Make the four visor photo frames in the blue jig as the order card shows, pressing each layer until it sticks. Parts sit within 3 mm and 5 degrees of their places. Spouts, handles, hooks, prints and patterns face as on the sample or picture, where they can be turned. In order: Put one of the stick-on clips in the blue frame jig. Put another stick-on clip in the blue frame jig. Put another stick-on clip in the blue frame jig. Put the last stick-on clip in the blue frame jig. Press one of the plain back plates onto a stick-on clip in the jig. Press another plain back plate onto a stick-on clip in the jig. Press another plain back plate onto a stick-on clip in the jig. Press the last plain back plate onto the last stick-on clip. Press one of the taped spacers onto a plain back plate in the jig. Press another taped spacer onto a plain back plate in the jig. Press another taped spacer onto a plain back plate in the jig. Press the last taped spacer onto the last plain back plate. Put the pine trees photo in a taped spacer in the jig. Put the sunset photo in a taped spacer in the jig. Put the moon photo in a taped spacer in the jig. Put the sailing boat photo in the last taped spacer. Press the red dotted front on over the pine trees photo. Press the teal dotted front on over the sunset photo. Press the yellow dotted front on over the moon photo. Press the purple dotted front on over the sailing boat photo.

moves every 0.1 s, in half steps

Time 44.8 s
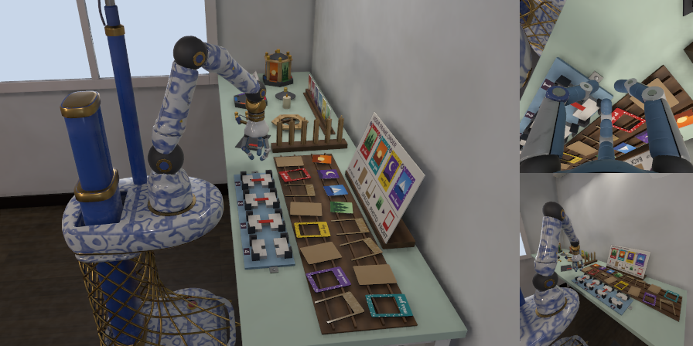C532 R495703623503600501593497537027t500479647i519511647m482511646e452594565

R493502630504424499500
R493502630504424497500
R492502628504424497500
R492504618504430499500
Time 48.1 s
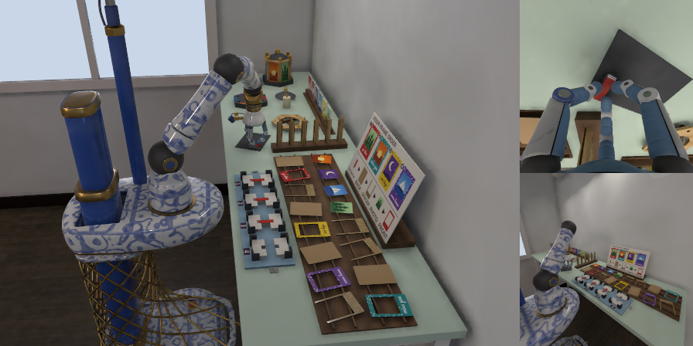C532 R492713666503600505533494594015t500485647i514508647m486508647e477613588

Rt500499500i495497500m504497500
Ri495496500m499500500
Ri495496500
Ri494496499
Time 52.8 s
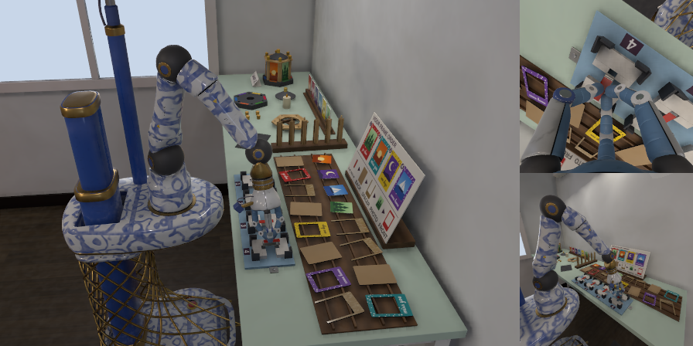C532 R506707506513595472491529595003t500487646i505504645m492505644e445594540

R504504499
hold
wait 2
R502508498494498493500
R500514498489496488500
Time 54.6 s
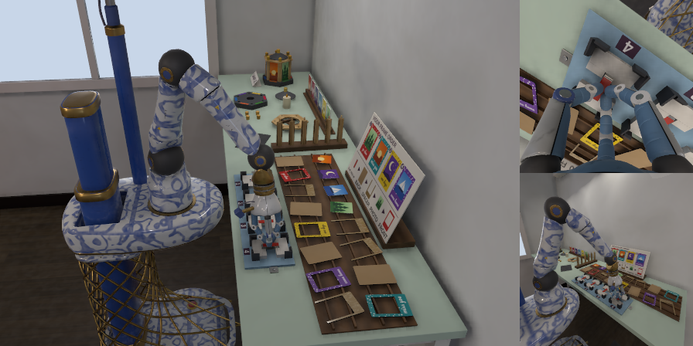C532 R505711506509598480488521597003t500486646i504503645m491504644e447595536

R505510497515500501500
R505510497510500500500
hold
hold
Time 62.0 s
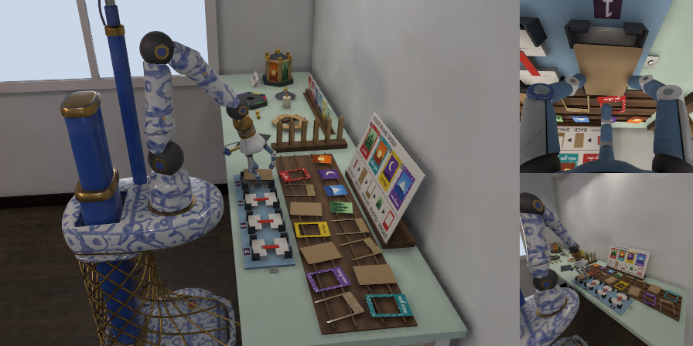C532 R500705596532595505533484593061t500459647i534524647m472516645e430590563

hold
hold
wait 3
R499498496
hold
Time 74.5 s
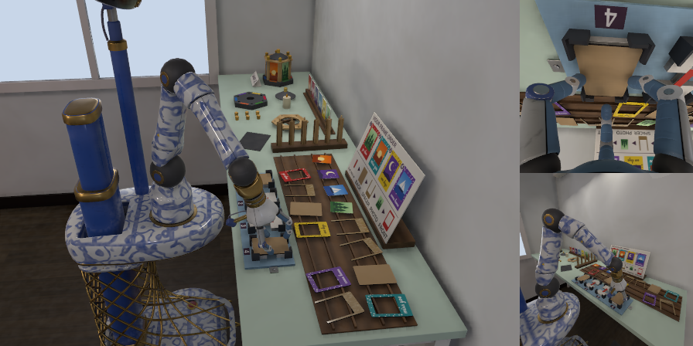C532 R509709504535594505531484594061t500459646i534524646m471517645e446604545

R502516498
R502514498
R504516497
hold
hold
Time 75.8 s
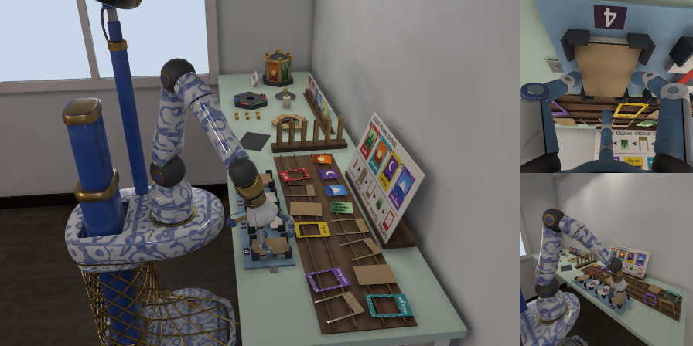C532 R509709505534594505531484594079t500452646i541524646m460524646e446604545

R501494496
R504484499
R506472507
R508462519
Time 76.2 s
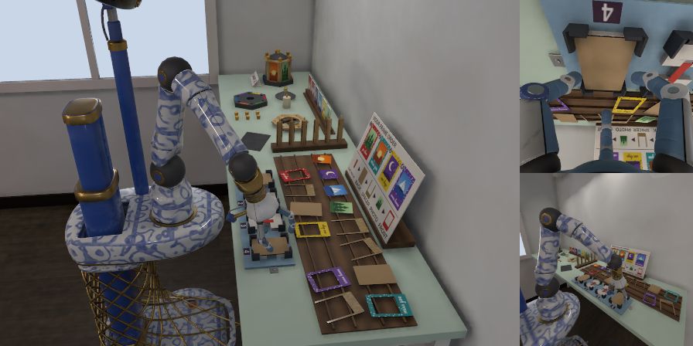C532 R509705506534594505531484594079t500452646i541524646m459524646e443603546

R515468540
R521480559
R525492581
R528498594
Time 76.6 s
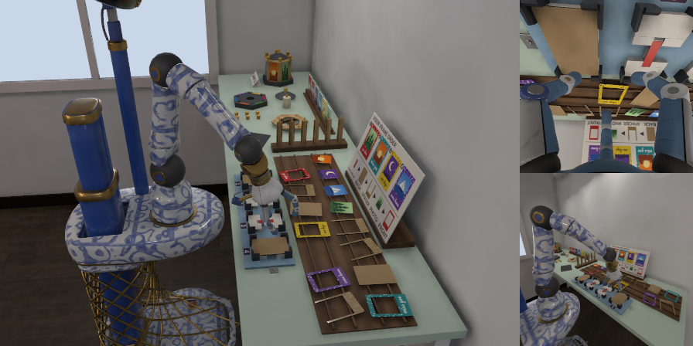C532 R513700520534594504531484594079t500452646i541524646m459524646e437602551

R529502600
R529504598
R524504587
R521504573
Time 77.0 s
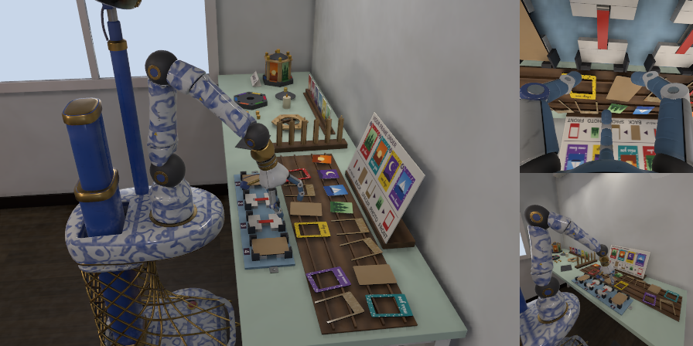C532 R518700540535594504531484594079t500452646i541524646m459524646e433601555

R517502550
R512502530
R507504513
hold
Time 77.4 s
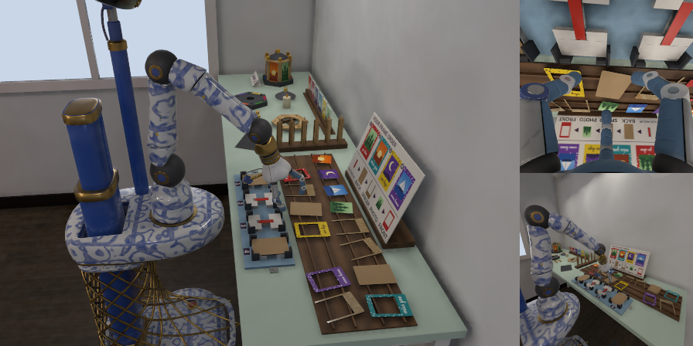C532 R520700546535594504531484594079t500452646i541524646m459524646e433601556

hold
hold
B500498500
B500490500
B500479500
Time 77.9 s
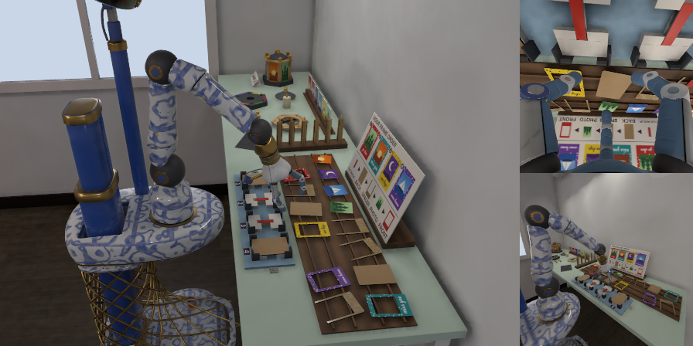C532 R520700545535594504531484594079t500452646i541524646m459524646e433601555

B500468500
B500459500
B500452500
B500447500
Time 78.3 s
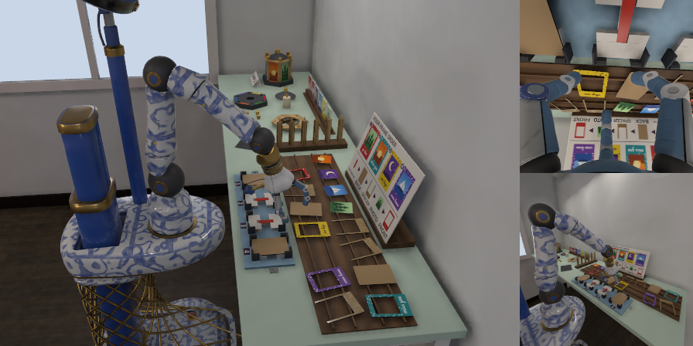C532 R522700529535594504531484594079t500452646i541524646m459524646e435601539

B500444500
B502440503
B500441501
B498447499
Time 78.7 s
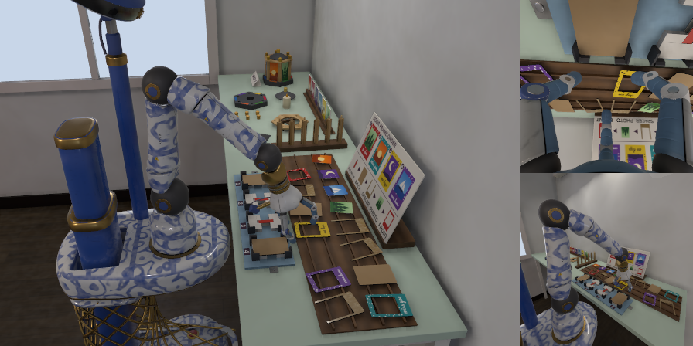C532 R525700505535594505531484594079t500452646i541524646m459524646e434601516

B499454499
B500462499
B501471499
B500482499
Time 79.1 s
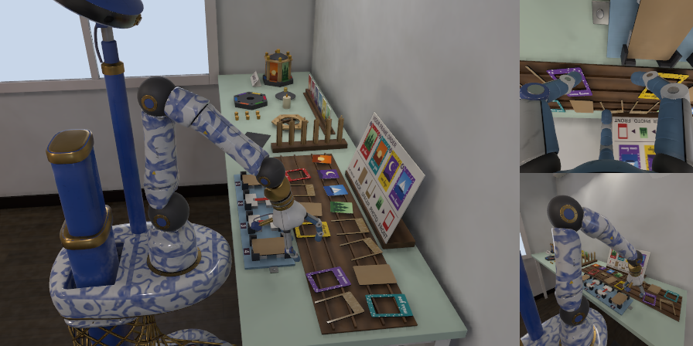C532 R527700488535594505531484594079t500452646i541524646m459524646e435601499

B500492500
hold
hold
hold
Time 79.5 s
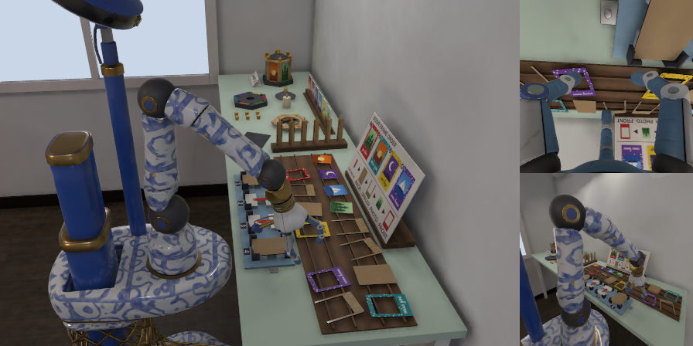C532 R527700487535594505531484594079t500452646i541524646m459524646e435601497

hold
hold
R500502508500496502500t500497500i503501500m497502500 B500500500
R499502523503490505500t500496500i504502500m496502500
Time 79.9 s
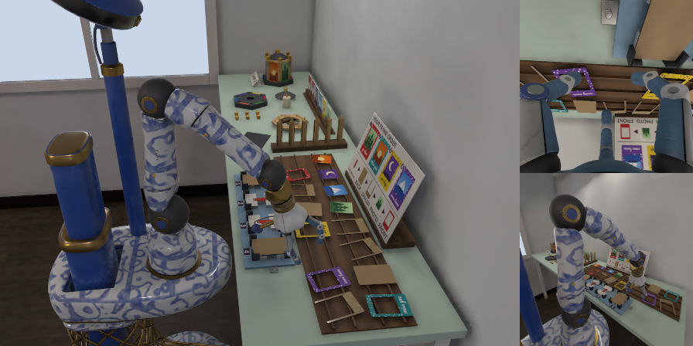C532 R527700488534594505530484594080t500451646i541524646m459524646e436601497

R502504549505480513500m496502500
R505504571506470519500
R508506598505460525500
R510506616505454532500
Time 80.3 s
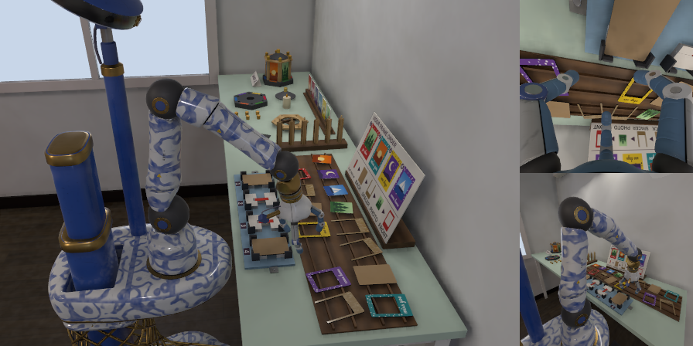C532 R528701503520597513513484598087t500448646i545526646m455526646e442601497

R510506627501452535500
R511506629499450535500
R509506631497450533500
R510508627496452531500
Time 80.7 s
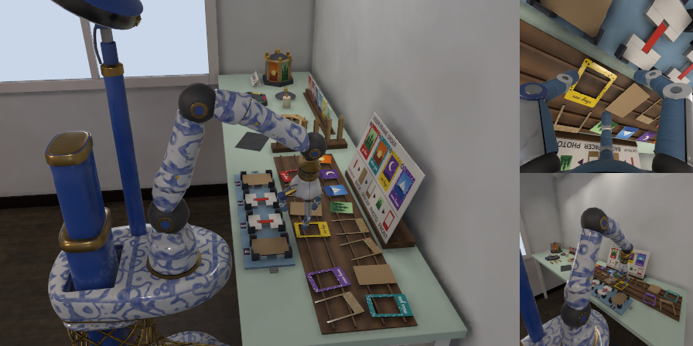C532 R530702530490599513483485597087t500448646i545526646m455526646e462606501

R507508613496458527500
R505510593495466524500
R503516565495476515500
R502522538498486509500
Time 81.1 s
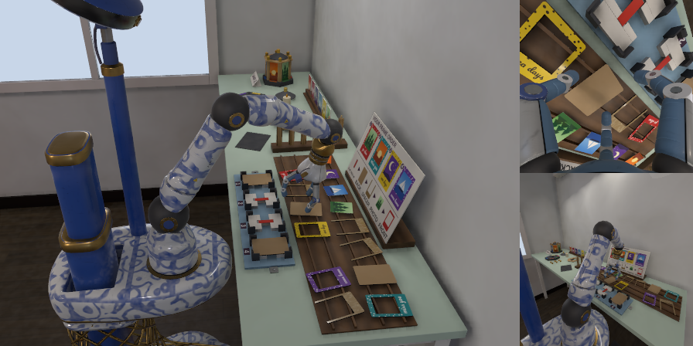C532 R531704550471596503461485591087t500448646i545526646m455526646e479615509

R499518516501494504500
R498512502
hold
hold
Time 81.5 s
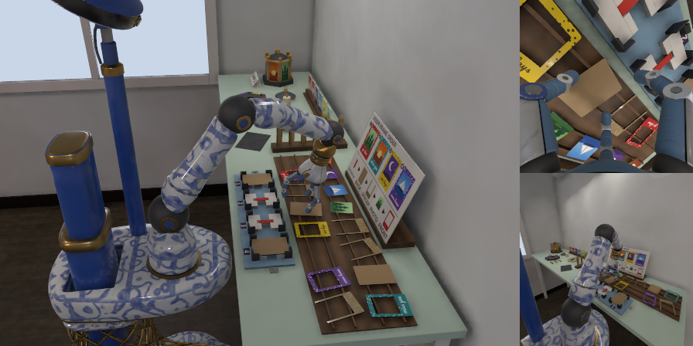C532 R531706553469595502459484590087t500448646i545526646m455526646e481617511

hold
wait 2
R495500495
R493500495
hold
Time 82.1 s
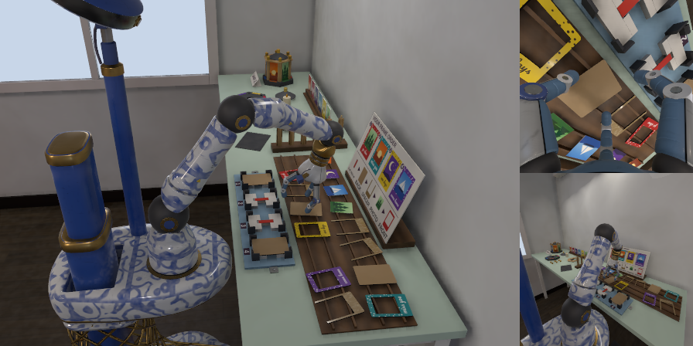C532 R530706552469595503459484590087t500448646i545526646m455526646e481616510

hold
hold
R497504496
R499510496500498500500
R501518496
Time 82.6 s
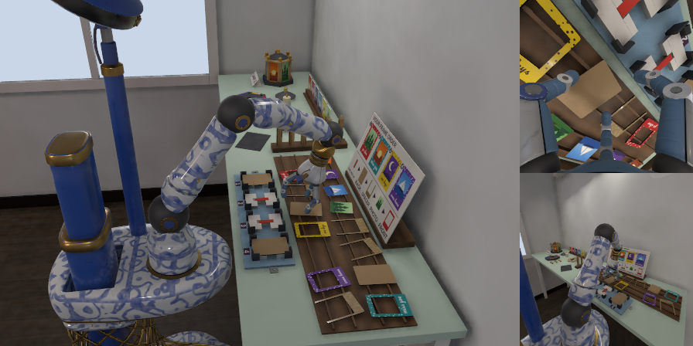C532 R530707552469595502459484590087t500448646i545526646m455526646e481616510

R503524495
R501520496
R499514496t500503500i497498500m503498500
Rt500509500i492496500m507496500
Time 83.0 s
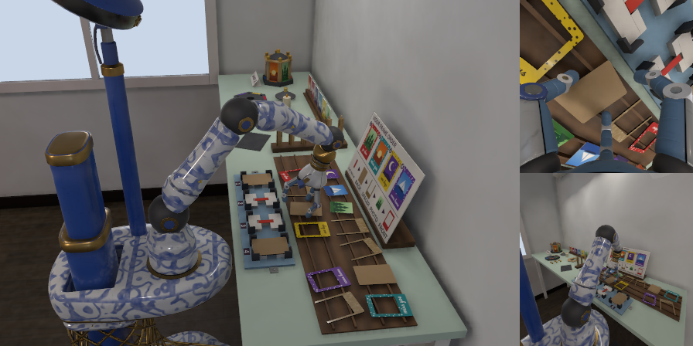C532 R531711552469595502458484590087t500449646i545526646m456526646e483618511

R497504496t500512500i489494500m510494500
Rt500501500i498499500m502499500
Rt500504500i494496500m506496500
Rt500507499i491495498m510494498
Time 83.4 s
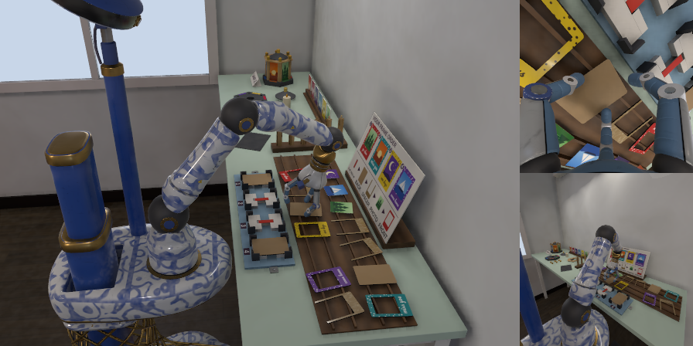C532 R531711552469595502458484590071t500456646i537522646m462522646e483618511

hold
hold
R498492498
R495482497
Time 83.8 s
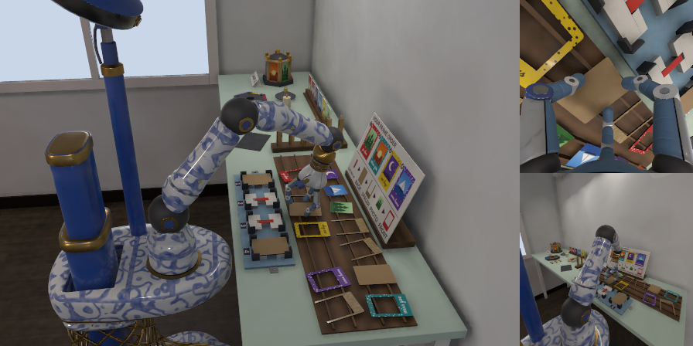C532 R531711552469595502458484590061t500458646i528517644m466523646e483618511

R486468491500498500500
R474460483500496500500
R451464471500494500500
R430476459500492500500
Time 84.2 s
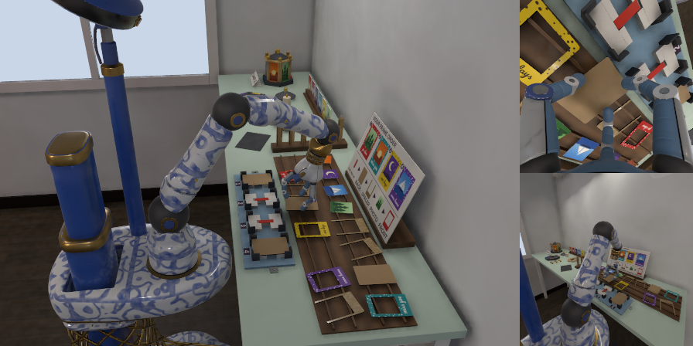C532 R526703550469595501456485589061t500458646i528517644m466523646e476613509

R407488448500490500500
R396496442500490500500
R401502445500490502500
R416504452498490502500
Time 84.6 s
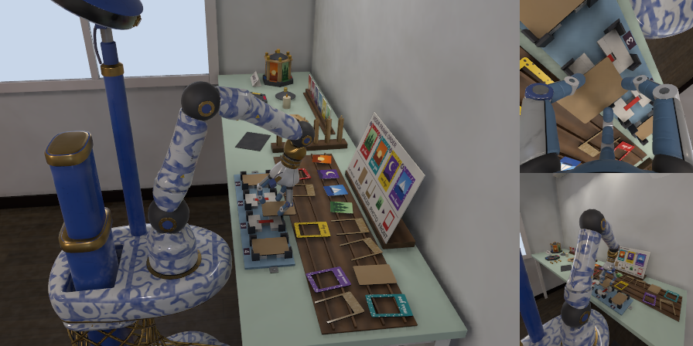C532 R507702539470595500450485585061t500458646i528517644m466523646e458605504

R442510465498492502500
R463512477
R481512488
R492510493
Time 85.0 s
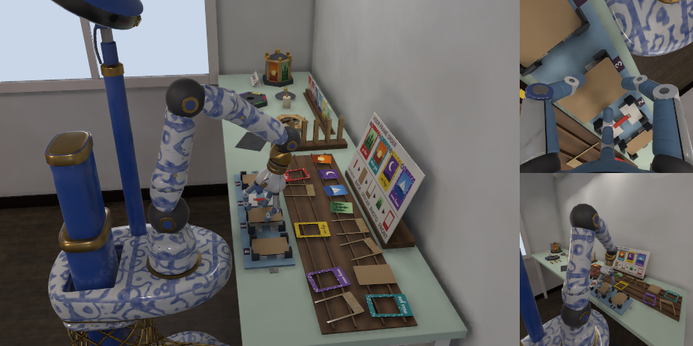C532 R498704534469595498447485584061t500458646i528517644m466523646e451603503

hold
hold
hold
R503506495498498500500
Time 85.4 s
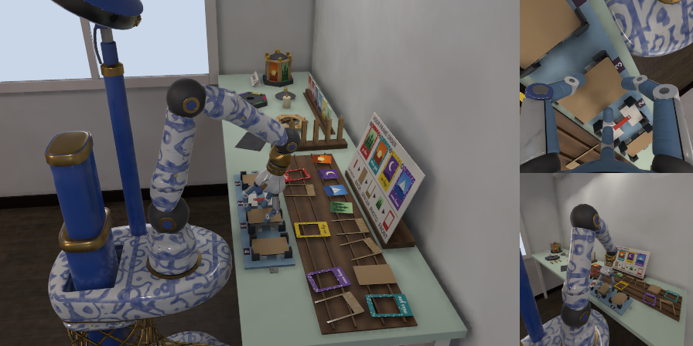C532 R498705534469595498447485584061t500458646i528517644m466523646e451603503

R505510495496498501500
R503516495
R499518496
R497518496
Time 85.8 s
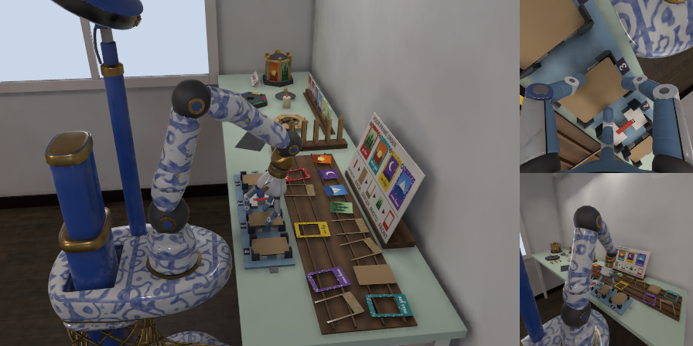C532 R499708534469595496447486584061t500458646i528517644m466523646e454604503

R499516496
R499514496
R499514496
R497510496
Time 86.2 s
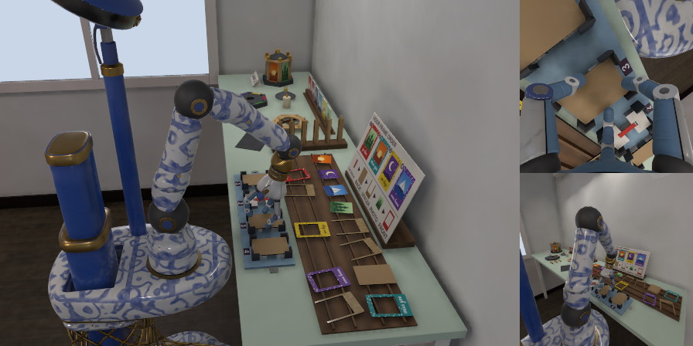C532 R499710534469595496447486584061t500459646i528517644m467524646e456604504

R497512496
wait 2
R498504498m506493499
R498498498t500503500i503501501m503494500
R497496496t500498500i509505502m497498500
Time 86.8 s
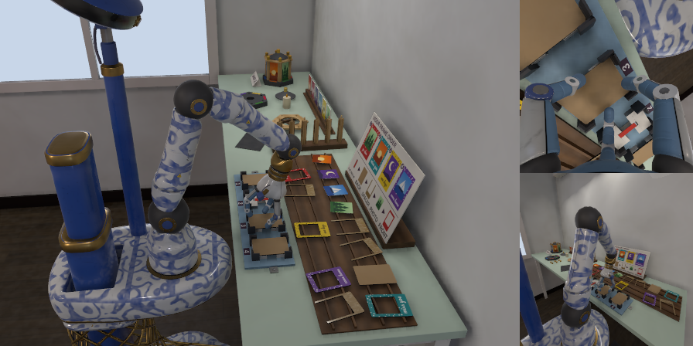C532 R499710534469595496447487584061t500459646i528517645m467525646e456604504

R497498496t500494500i512507502m493500500
Rt500494500i510506501m492500500
hold
R497498496
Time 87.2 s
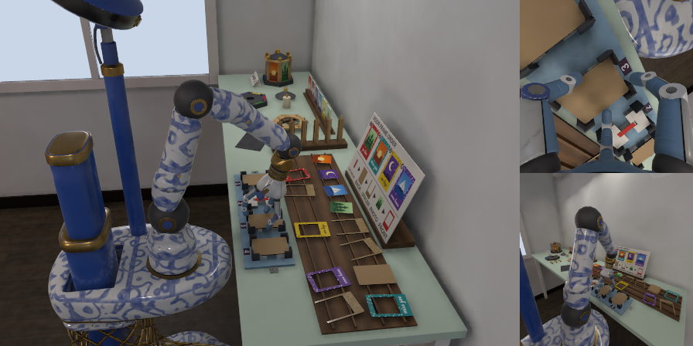C532 R499709534469595496447486583077t500453646i540523646m460524646e456604504

R497492496
R499484496
R508476490502504498500
R518470480503508495500t500497500i503502500m498501500
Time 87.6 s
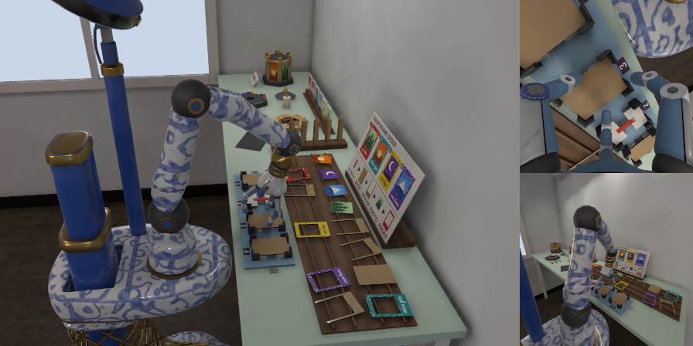C532 R500706534469595496447486584079t500452646i541524646m459524646e454603503

R536476466505516493500t500496500i504502500m496502500
R556486454506522491500i504502500
R575496439507530486500
R587500429508534482500
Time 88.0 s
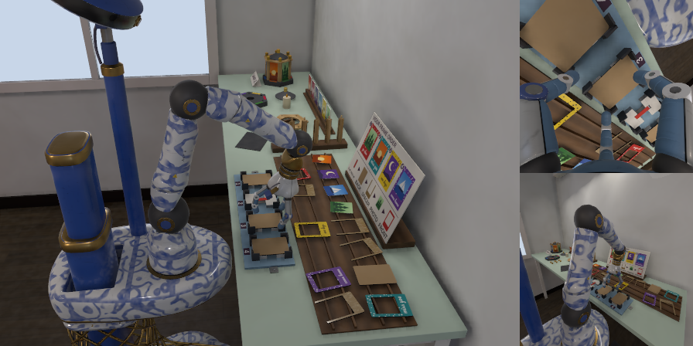C532 R511702526476597505460486590087t500449646i544526646m455526646e454603501

R593502425506538480500
R595502425506538480500
R595502425506538478500
R594502423504538479500
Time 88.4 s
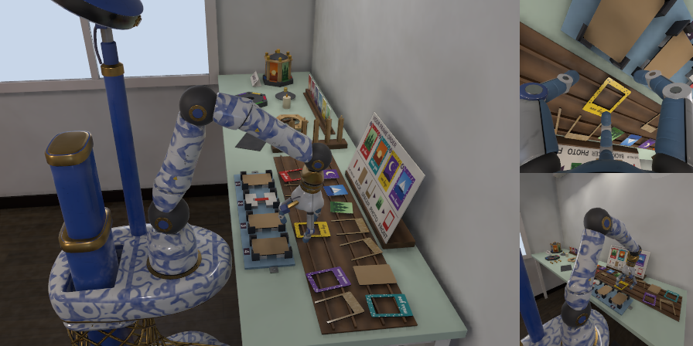C532 R531702511492599514483485597087t500449646i545526646m455526646e461605496

R595502425502540479500
R595504427499538478500
R595502427499538476500
R593502429497538478500
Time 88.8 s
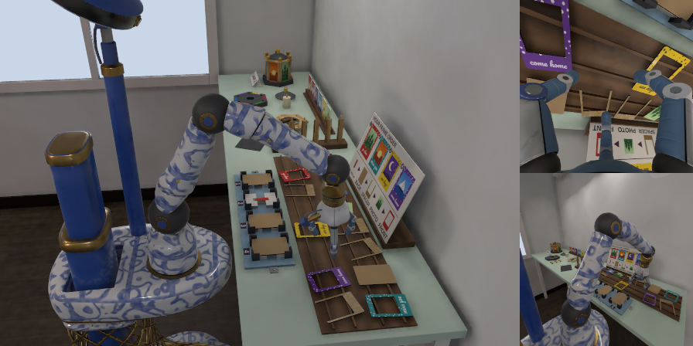C532 R551702496510598515508484598087t500449646i545526646m455526646e469609492

R595502427497540478500
R594504431495538478500
R581504440494534481500
R567508451494528483500
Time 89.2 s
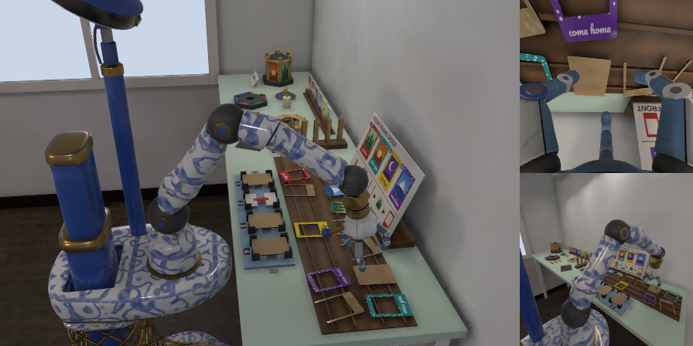C532 R571702482526596507531484594087t500449646i545526646m455526646e478614489

R548514463495520487500
R528520478498512492500
R512520489499506496500
R503514495
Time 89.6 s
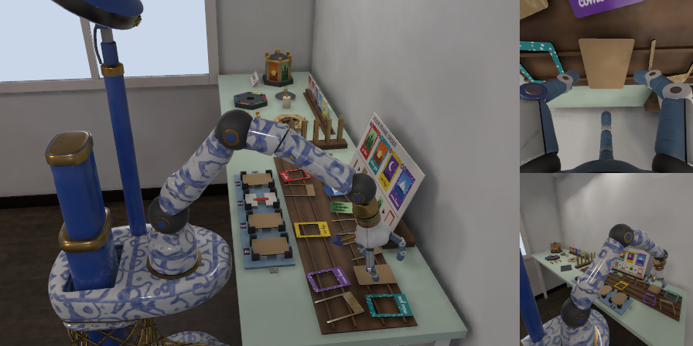C532 R578705477532595503540484590087t500449646i545526646m455526646e482617488

hold
hold
hold
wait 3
R498504498
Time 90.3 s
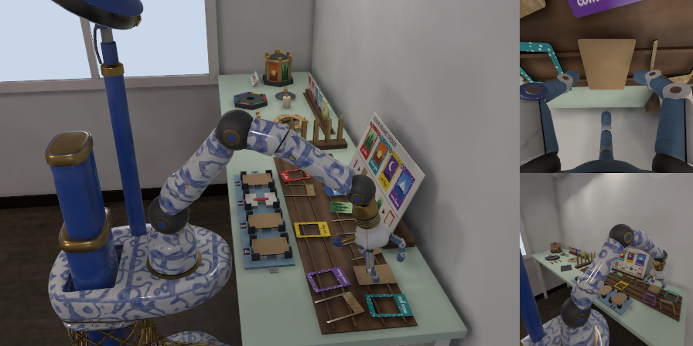C532 R578706477533594502540484590087t500449646i545526646m455526646e482617488

hold
hold
hold
R499506496
R502510498
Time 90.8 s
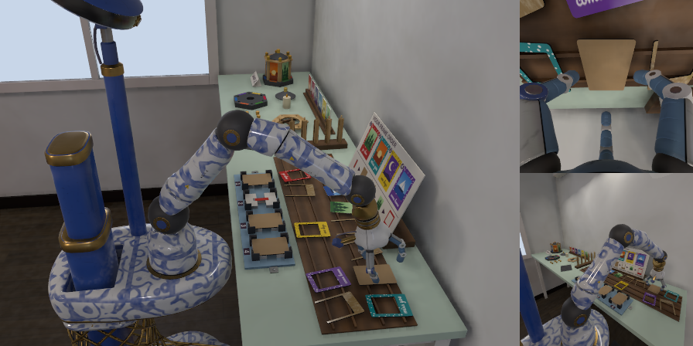C532 R579707477533594502540484590087t500449646i545526646m455526646e483617488

R505518497
R506524499
R504522497
R500514498t500503500i497499500m503499500
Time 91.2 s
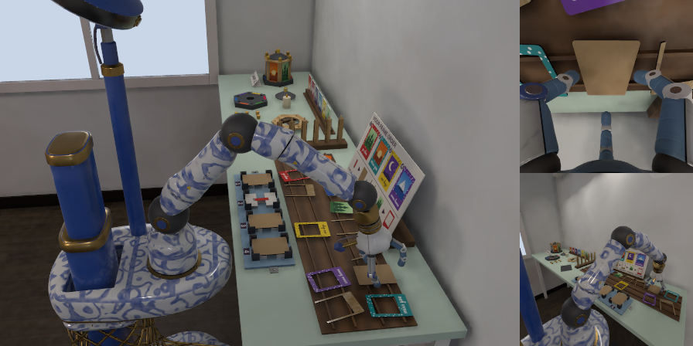C532 R580711477533595502540484590087t500449646i545526646m455526646e485619488

Rt500509500i493496500m508496500
R499504496t500512500i489494500m511494500
Rt500501500i499499500m501499500
Rt500504500i494496500m506496500
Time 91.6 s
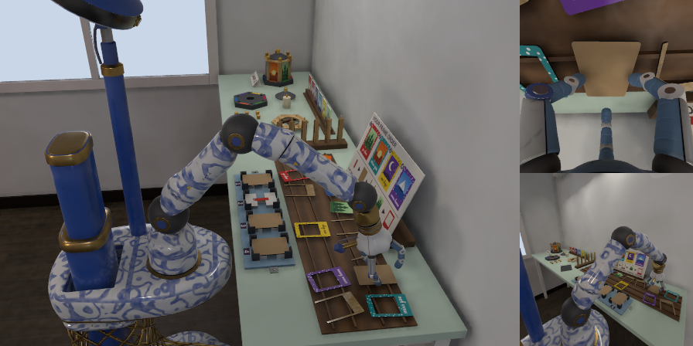C532 R580711477533594502540484590071t500457646i538522646m462522646e485619488

R498502498t500507499i490494499m509495499
hold
Ri492494498
R497494496
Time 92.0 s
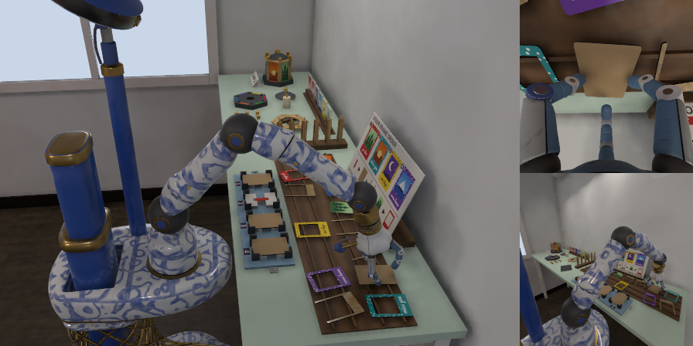C532 R580711477533594502540484590062t500458647i534523647m471517645e485619488

R496484499
R491468506
R481460516
R465464536
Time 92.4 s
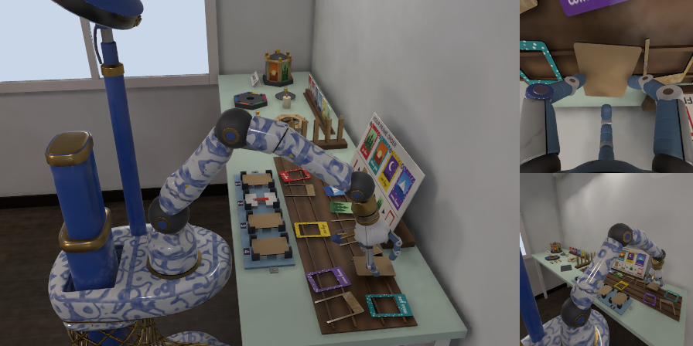C532 R577704480533594502540484590061t500458647i534524646m472517645e482616489

R448476554500498500500
R432490574
R420498584
R415502591500496502500
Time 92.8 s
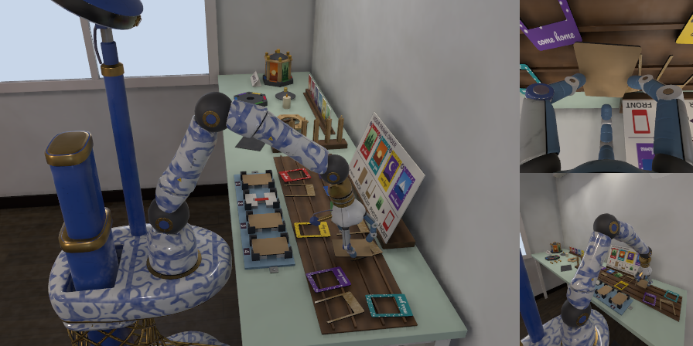C532 R563702496533594502539484591061t500458647i534524646m472517645e469609496

R413502594
R413502594
R413502594502498502500
R413502594502496502500
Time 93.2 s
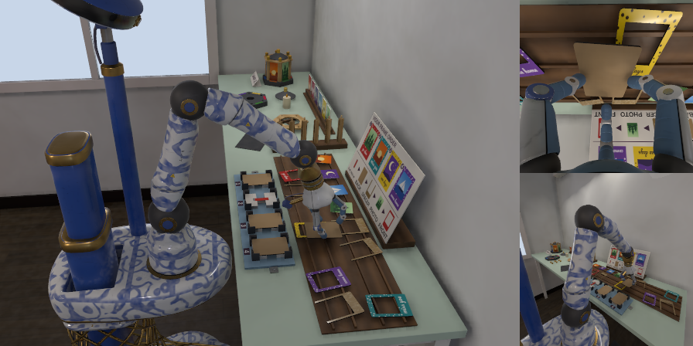C532 R546702517534594503537484591061t500458647i534524646m472517645e454603501

R415500593
R415500593500496502500
R415502591
R415502591
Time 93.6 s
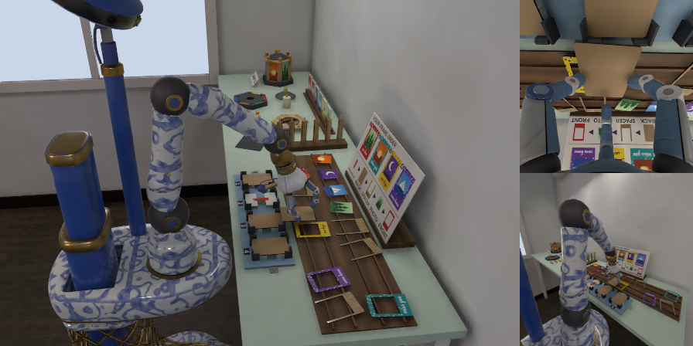C532 R528702537533594503535484592061t500458647i534524646m472517645e442601502

R413500594500498502500
R415500593500496502500
R417500591
R425502579
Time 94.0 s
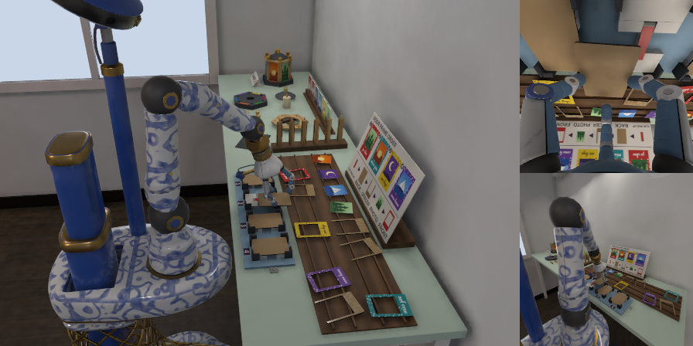C532 R511702556533594504534484593061t500458647i534524646m472517645e437601502

R438504566502498500500
R458508546
R475512528500498502500
R488512511500498502500
